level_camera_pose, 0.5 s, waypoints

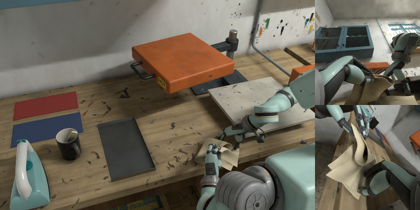R 268 818 796, 0 100 0, -94 0 33, 30, tips 12 18 105, 18 61 105, 4 61 105. L 205 756 720, 40 21 89, 35 87 -36, 0, tips 13 -32 105, 18 -44 106, 3 -44 106. Camera 832, -1 61 79, 100 1 0
R567705449500600500406500533030t500500500i500500500m500500500 L551689430540521589535587464000t500500500i500500500m500500500

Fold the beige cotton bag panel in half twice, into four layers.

Rt500500499 L551689430540521589536586464000t501488496i499508497m500504498
